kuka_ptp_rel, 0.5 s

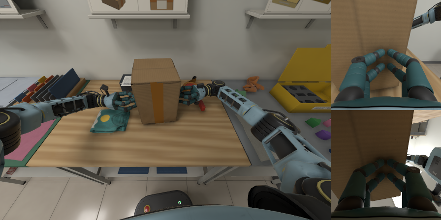R joints 56 40 -59 57 155 -88 172, 531 -143 139, -16 99 0, -99 -16 0, 5, tips 19 -10 132, 19 10 131, -19 11 131, -19 -10 132. L joints 90 33 -127 61 26 80 148, 532 77 139, -18 -98 0, -98 18 0, 3, tips 19 10 131, 19 -10 131, -19 -10 131, -19 10 131. Torso joints 637. Base. Head -9 49. Camera 132 -12 514, 65 -10 -75, -15 -99 0

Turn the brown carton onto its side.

R: PTP_REL {A1 -0.15, A2 0.09, A3 0.14, A4 -1.38, A5 -0.05, A6 -1.38, A7 -0.64}
R: GRIP(7.8)
L: PTP_REL {A1 -0.74, A2 0.28, A3 -0.06, A4 -1.20, A5 -0.32, A6 1.27, A7 -0.19}
L: GRIP(9.5)
